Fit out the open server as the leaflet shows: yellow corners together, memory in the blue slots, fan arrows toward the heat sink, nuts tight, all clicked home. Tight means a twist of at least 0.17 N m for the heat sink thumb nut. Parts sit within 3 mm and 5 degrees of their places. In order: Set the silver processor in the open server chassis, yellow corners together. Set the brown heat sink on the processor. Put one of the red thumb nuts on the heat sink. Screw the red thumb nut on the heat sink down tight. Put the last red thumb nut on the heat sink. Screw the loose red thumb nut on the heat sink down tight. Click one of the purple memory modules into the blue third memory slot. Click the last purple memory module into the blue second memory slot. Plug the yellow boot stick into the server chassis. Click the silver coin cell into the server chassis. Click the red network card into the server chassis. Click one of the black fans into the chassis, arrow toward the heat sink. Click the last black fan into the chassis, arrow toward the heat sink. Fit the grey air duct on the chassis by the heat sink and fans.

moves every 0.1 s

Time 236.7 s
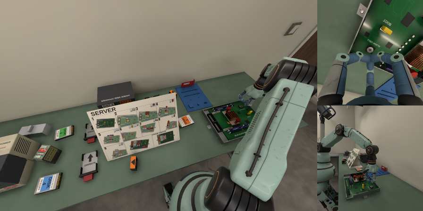C553 R647660379501600500404501471000t500493632i506504633m494504633e598559318

hold
R500500500
Rt500501499i497499498
Rt500492506i504503504m496503504
Rt500475514i526516516m474516516
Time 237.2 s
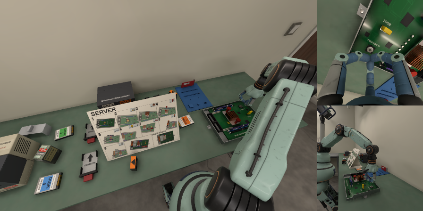C553 R647660379500600500404500471005t500489635i508505635m492505635e598559318

Rt500448517i549530517m456526518
Rt500439510i553531511m448530511
Rt500453501i539522500m457524500
Rt500473496i524513494m473515495
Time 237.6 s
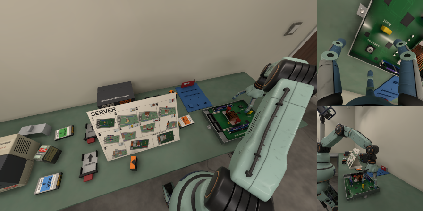C553 R647660379500600500404500471123t500429650i560536651m441535651e598559318

Rt500488497
Rt500495498
R498499501500501500500t500504500i497498499m504497499
R490495505501506501500t500513500i490494500m510493500
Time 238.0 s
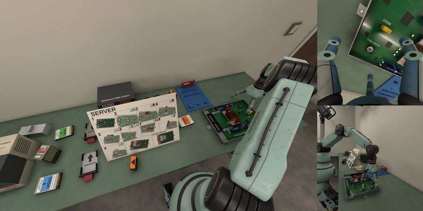C553 R646659380500600500404500473142t500420647i568540647m432540648e598559318

R481491510501511502500t500513500i490494500m510494499
R475489514501515502500t500510499i491494499m508495499
R473489515501516502500t500506499i491494499m508495499
R472489515501516503500t500505500i491494500m510495500
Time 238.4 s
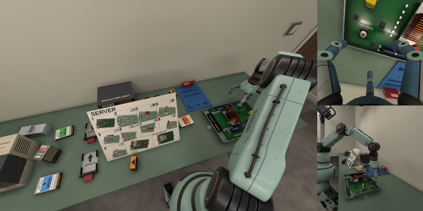C553 R636654385498600502400498494113t500434647i555532646m444532647e593556319

R472490515501517503500t500505500i489494500m510494500
R471491516501518502500t500506500i489494500m510494500
R471492516501517502500t500508500i490494500m510494500
R471494516500517503500t500508500i490494500m510494500
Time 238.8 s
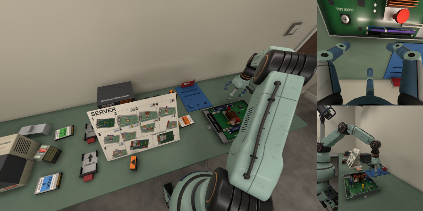C553 R623651392495600504402494521090t500442647i543525647m456525647e587553321

R471496516500518503500t500508500i490494500m510494500
R470497516501518503500t500508500i490494500m510494500
R470497516501518503500t500509500i490494500m511494500
R471497515501518503500t500510500i490494500m511494500
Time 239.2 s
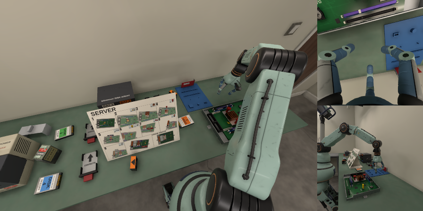C553 R610649399492600506412490546065t500452647i532518647m468518647e581552323

R470497516501518503500t500512500i490494500m511494500
R471497516501517503500t500512500i496498500m505497500
R471498516501517502500t500512500i496498500m505497500
R470498516501518502500t500513500i497498500
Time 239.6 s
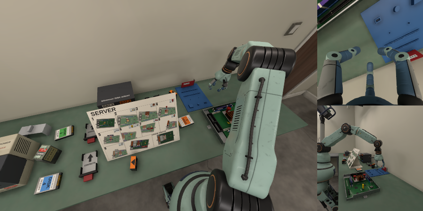C553 R597648406491599510428487568044t500467647i525514647m476514647e575552325

R470498516502518502500t500504499i492495498m508495498
R471498516502518502500t500504500i498499500m501499500
R470498517502518502500t500507498i493496497m508496497
R471499517502518502500t500514495i486492493m514492493
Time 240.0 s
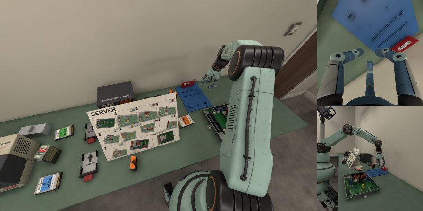C553 R584647413492599515449483584028t500475646i518511645m482510645e569552327

R471500517502518502500t500501500i502501501m498502501
R473501517502517502500
R475502517503516502500i510506504m490506504
R481502514502510501500
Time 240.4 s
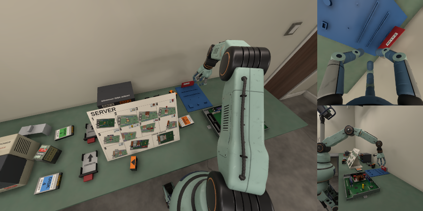C553 R574648420493598519469480593032t500475646i520512646m480512646e563553329

R486502511
R489502508
R490502508
R490502508
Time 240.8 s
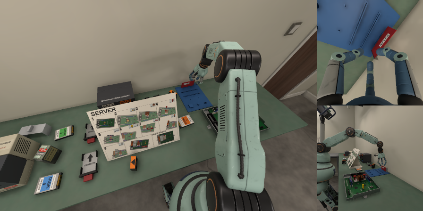C553 R568649424494598519472480594035t500474646i522513646m478513647e560557331

R490502509
R490503509
R490503509
R490503509
